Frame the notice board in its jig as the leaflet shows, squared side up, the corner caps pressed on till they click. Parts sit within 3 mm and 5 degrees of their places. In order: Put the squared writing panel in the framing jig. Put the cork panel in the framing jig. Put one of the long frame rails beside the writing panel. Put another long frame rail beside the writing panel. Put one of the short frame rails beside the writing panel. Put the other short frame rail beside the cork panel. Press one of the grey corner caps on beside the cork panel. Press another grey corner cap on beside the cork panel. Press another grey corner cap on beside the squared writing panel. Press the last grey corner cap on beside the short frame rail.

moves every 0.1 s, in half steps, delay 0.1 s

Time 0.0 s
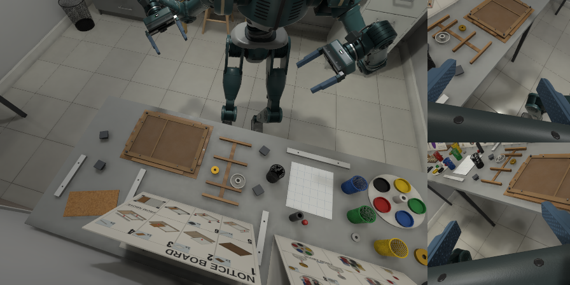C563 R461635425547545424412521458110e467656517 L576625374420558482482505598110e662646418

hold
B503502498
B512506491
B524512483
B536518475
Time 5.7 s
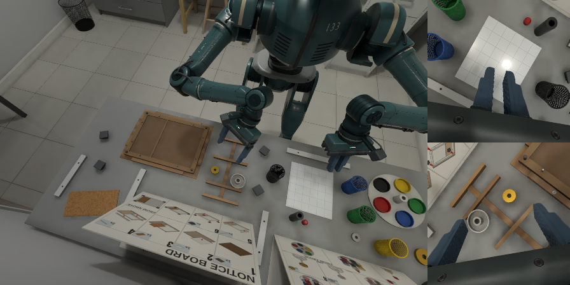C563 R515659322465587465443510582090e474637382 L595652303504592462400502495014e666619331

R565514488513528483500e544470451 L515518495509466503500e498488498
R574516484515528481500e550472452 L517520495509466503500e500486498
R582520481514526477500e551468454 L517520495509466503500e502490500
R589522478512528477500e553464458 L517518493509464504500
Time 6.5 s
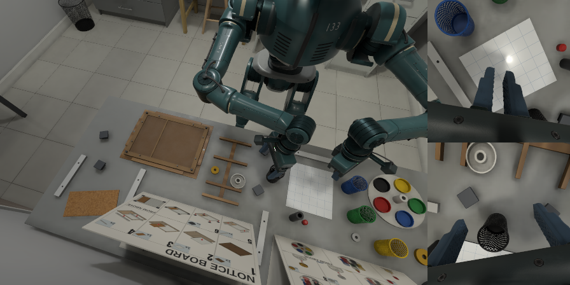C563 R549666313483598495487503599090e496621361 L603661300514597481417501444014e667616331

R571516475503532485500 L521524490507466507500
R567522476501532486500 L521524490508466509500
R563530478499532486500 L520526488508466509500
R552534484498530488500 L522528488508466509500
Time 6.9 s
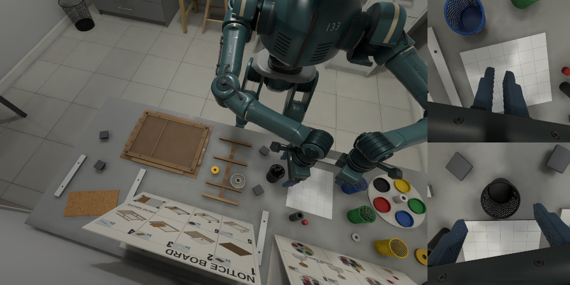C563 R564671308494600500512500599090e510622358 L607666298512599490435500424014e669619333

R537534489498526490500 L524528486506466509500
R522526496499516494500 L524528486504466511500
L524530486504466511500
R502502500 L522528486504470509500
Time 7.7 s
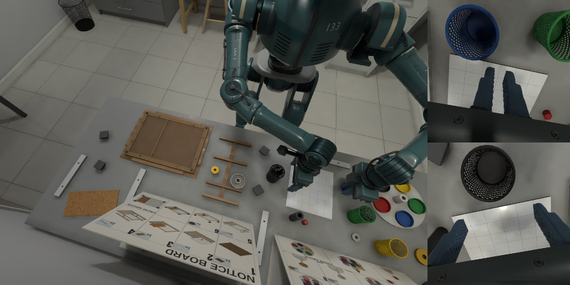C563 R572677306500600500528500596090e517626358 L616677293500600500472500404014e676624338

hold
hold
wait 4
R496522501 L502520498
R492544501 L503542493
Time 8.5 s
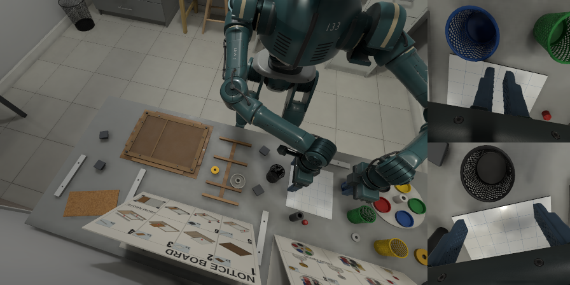C563 R572677306500600500529500596090e517626358 L616677293500600500472500404014e676624338

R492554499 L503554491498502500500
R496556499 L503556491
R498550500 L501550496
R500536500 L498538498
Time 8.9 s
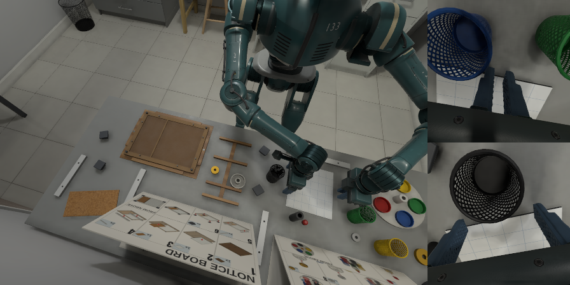C563 R570688306500600500529500596090e518631359 L617688291500600499471499404014e675628339

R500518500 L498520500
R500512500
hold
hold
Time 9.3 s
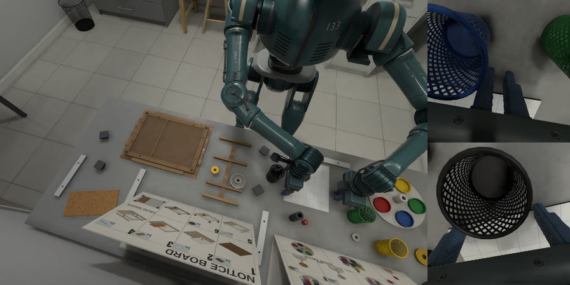C563 R570691306500600500528500596090e518632360 L617693291500600499471499404013e674629339

R500502500 L502498500
R498494502 L500494500
R489492506500498500500 L493492505500498500500
R479494510500496500500 L488496512500496500500
R483502507500496500500 L486500513502496500500
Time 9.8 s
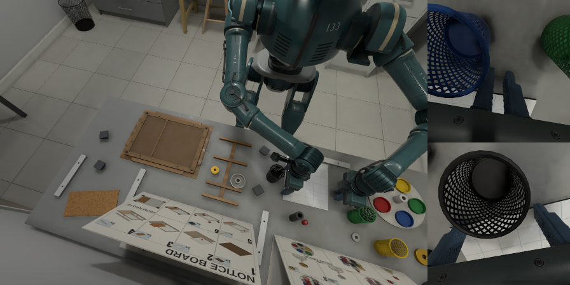C563 R570691306500600500528500596090e517632360 L616692292500600499472499404014e675629339

R494508503 L488502510
R500510502 L493506505
R500512502 L498508502
hold
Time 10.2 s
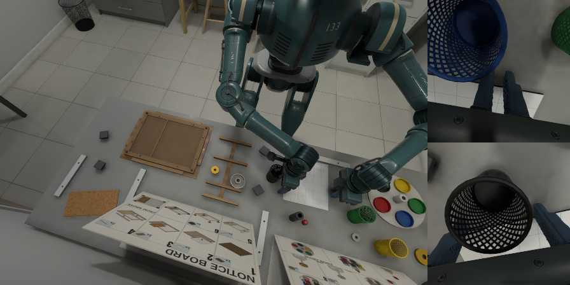C563 R567692307500600500526500597090e514633360 L614692294500600500473500404014e674630339

hold
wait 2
R506504499 L493502505
R512502500 L486502511
R516502501 L480502514500500500500
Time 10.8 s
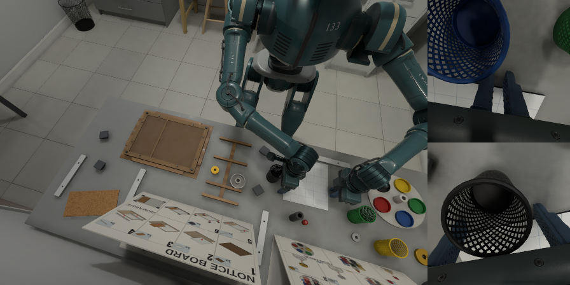C563 R567692307500600500526500597090e515633360 L613693294500600500474500404014e674630339

R516502499 L478502514
R518502499 L478502514
hold
hold
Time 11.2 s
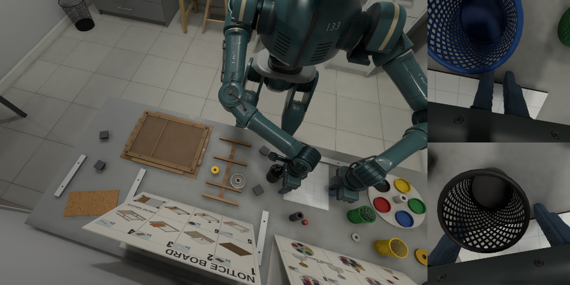C563 R568692308497600500525500597091e516633360 L613692295502600499475499403014e673630338

R518488499 L477488510
R518472499 L477472510
R520450496 L479452508
R522440496 L481444509
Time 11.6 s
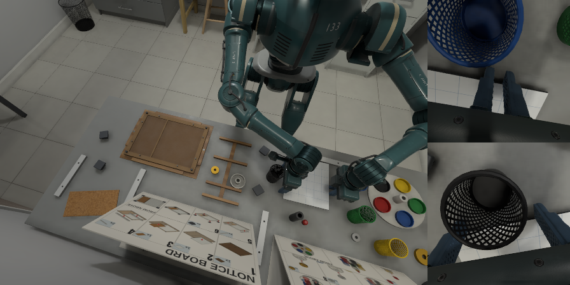C563 R568690308497600501525500597091e516632360 L612690295503600499475500403014e673630338

R519434494 L479438508
R519430494 L479434508
R520432496 L479436508e499476492
R520436496 L479442510e499474492
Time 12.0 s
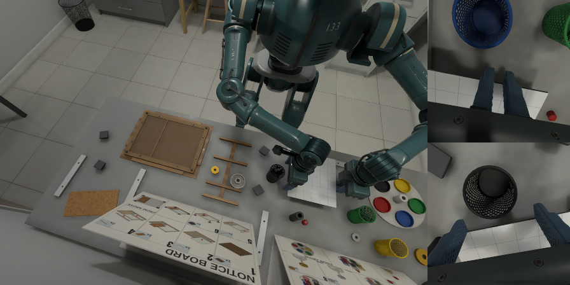C563 R568678308496600501525500597091e514626358 L613677295503600499475500403014e674625337

R520446496 L479450508
R519458494 L479462508
R519472494 L479478508
R522486496
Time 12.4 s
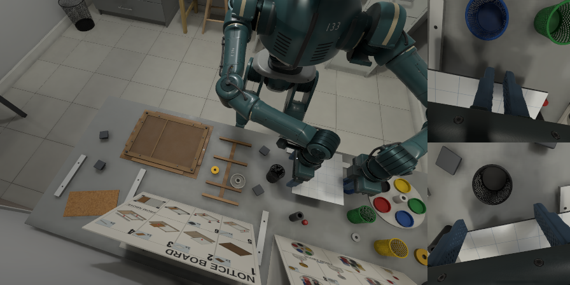C563 R568668308496600501525500597091e514621357 L612668296503600499475500403014e674620336

hold
hold
B500498500
L479496508 B500494500
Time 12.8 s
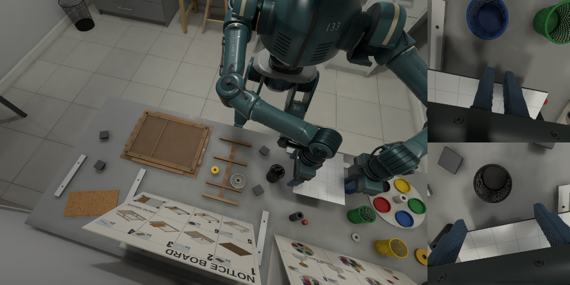C563 R568666308496600501525500597091e514621357 L612666296503600499475500403014e674620336

B500488501
B500482501
B500476501
B501472500
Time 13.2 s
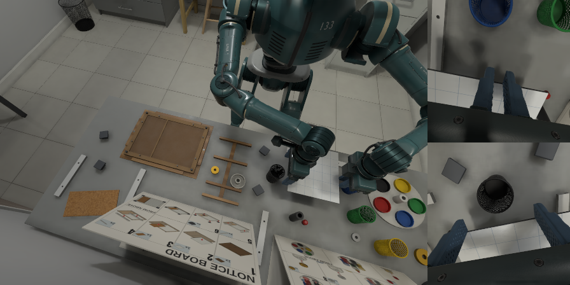C563 R562666309496600501525500597091e510621358 L607666297503600499475500403014e669620337

B501468501
B501466501
R520494496 B501465501
B501467501
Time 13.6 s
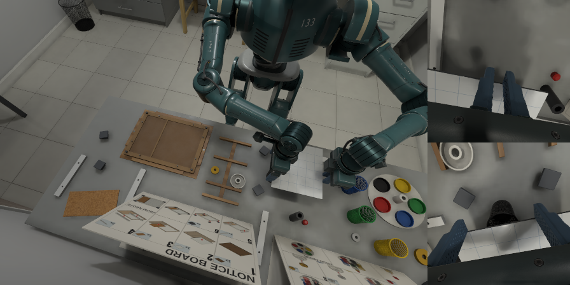C563 R548666313496600501524500597091e497621361 L593666301503600499476500403014e656620341

B501468501
B501471501
B500475500
B500479500
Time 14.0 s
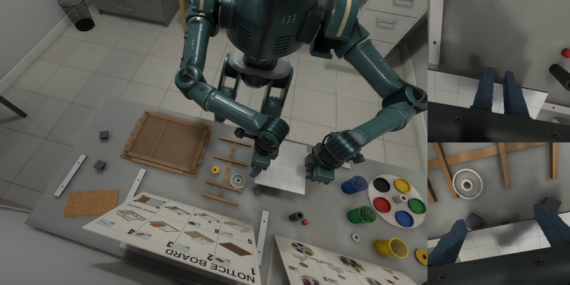C563 R535666316496600501524500597091e483621364 L580666304503600499476500403014e643620344

L481498509 B500485501
B500492501
hold
hold
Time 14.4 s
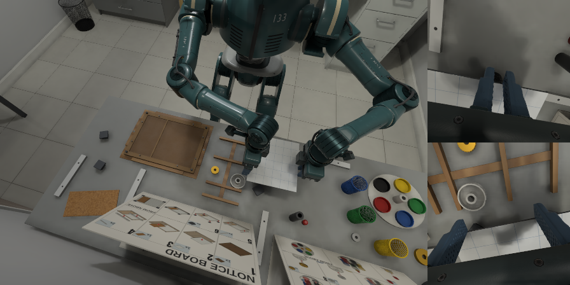C563 R530666318496600501524500597091e476621366 L575666306503600499476500403014e636620347

hold
hold
R504492501 L464496513
R489492506 L448494517
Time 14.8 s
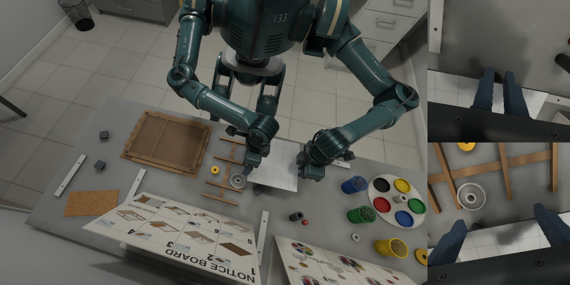C563 R530666318496600501524500597091e476621366 L575666306503600499476500403014e637620347

R474492511 L433494522
R466494514 L425496526
R460494517499504492500 L420496529
R457496518 L416496529
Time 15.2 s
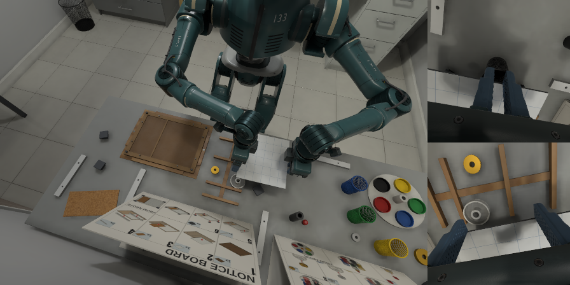C563 R520666321496600501524500597091e467622368 L565666309503600499476500403014e631621343

R455496518 L414498530501504508500
R455494518497504492500 L414498530
R455494518 L414498530501504508500
R455494518 L414498532
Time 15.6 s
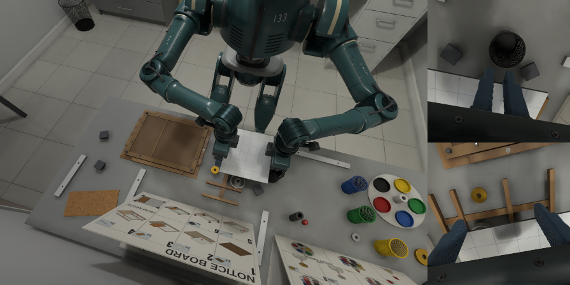C563 R506666326497600501525500597091e453623373 L551666314503600499475500403014e620622339

R455496518 L416496531
R454496516497504492500 L414496530501504508500
R454496516 L414496530
R454494516 L414496532
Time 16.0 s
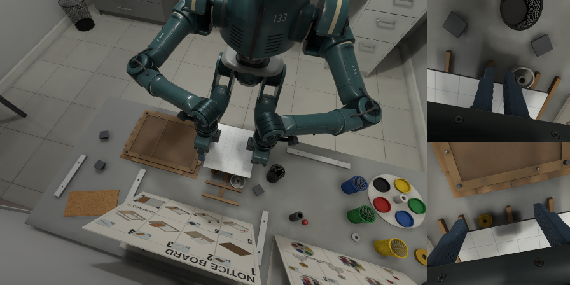C563 R492666331497600501526500597091e441624381 L536666318504600499475500403014e608623337

R455494518 L414496532
R454496516 L416498531
R454498516499504492500 L416498531501504508500
R454498516 L414498532
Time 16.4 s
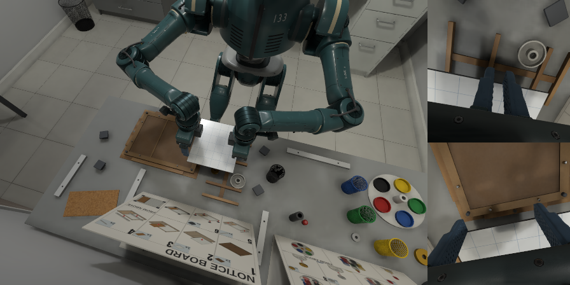C563 R478666336497600501526500597091e431624389 L522666323504600499474500403014e595623336

R454500516 L414500532
R454502516 L416504531
R456506516 L418506531
R456510516 L418508531
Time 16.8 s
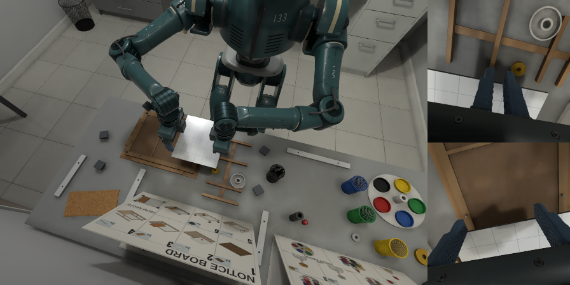C563 R464667340497600501527499596091e423623399 L508667327504600499474500404014e581623337

R456514514 L418514531502504510500
R458520514 L420520531
R462528513497502494500 L424528528
R468536512 L430534527
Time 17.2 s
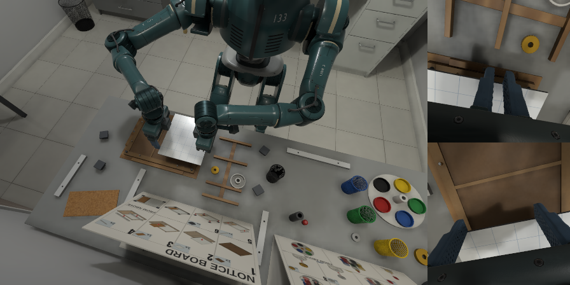C563 R450671345497600501527499596091e417623409 L495672331503600499473500404014e569623341

R477544508 L441542525
R489548504 L453546521501502508500
R500544500 L464542517
R508534499497502494500 L472534513
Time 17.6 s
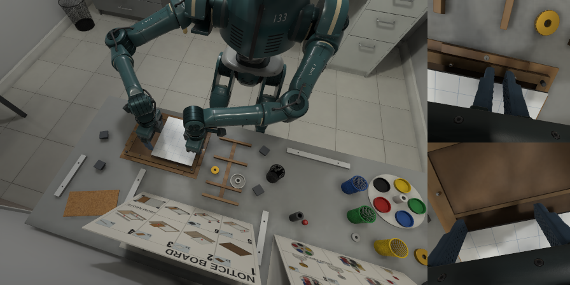C563 R443681348497600501528499596091e415625416 L487682334503600499472500404014e560626346

R515518495 L478518512
R517504493
hold
hold
R517504495 L482500513
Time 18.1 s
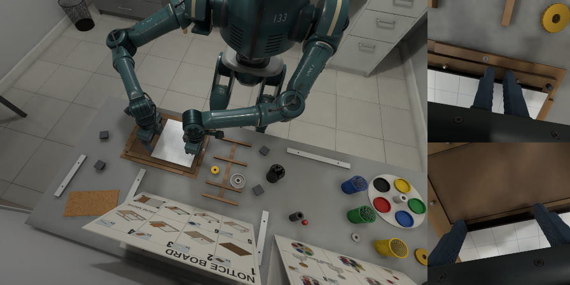C563 R442685348497600501528500596091e415627417 L486686334503600499472500404014e558628348

R517508495497498492500 L482506515
R515510495 L480508516
R515510495 L480506516
R517506495 L482502513503500508500
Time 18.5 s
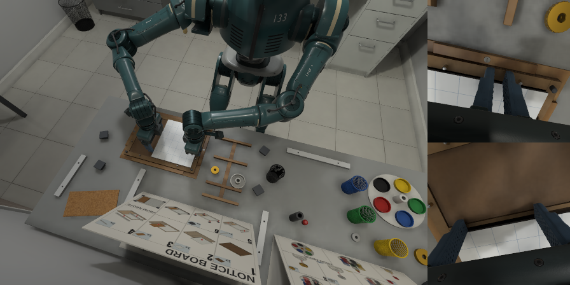C563 R441687348498600501528500596091e415627418 L485688335503600499472500404014e558629348

hold
L482496511
L482496511501500506500
hold
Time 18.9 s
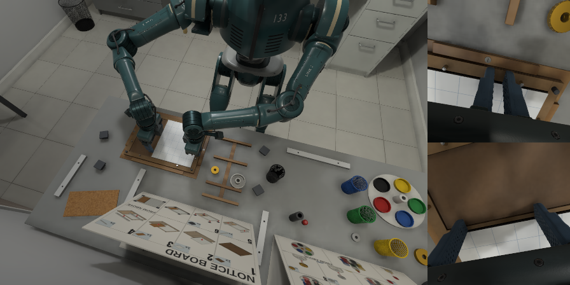C563 R441688348498600501528500596091e415628418 L485688335503600499473500404014e558630348

hold
R513496494 L490494510
R508496497 L495494507
R500496498 L501496504
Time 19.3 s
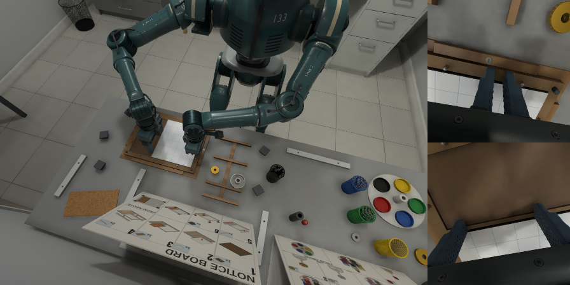C563 R441688348498600501527500596091e415628418 L485688335503600499473500404014e558630348

R494498499 L504498501
hold
R496500501 L504500499
R498500500500500500500
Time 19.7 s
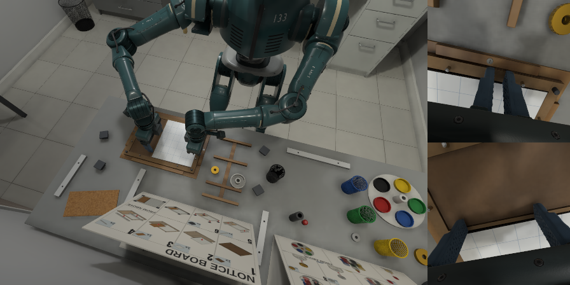C563 R441688348500600500527500596090e415628419 L486688336500600500473500404014e560630347

hold
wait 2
L500500498
L502500498
hold
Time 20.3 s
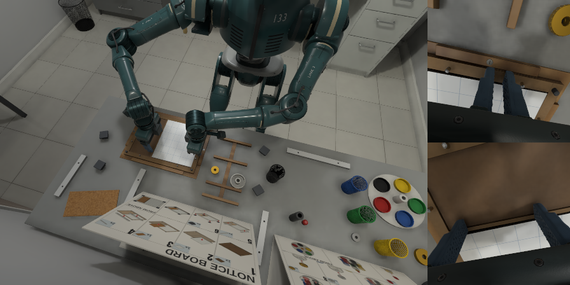C563 R440688348500600500527500596090e415627419 L486688335500600500473500404014e560630347

hold
hold
R502492500 L496494501
R504486499 L492490501
R511490496 L485492505
